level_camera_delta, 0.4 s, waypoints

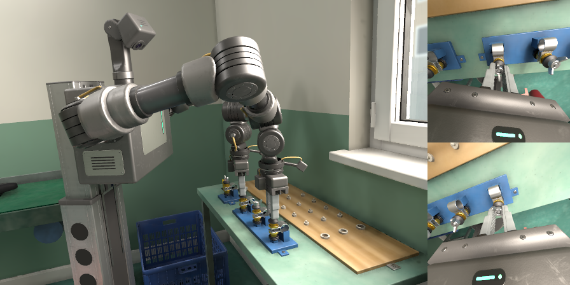R 143 364 786, 0 100 0, 21 0 -98, 17. L 75 370 995, 0 100 0, -2 0 -100, 17. Base. Camera 455, -1 19 98, 100 7 0

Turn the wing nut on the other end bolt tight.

R501501500500604500483 L500501500500610501484 B500500500
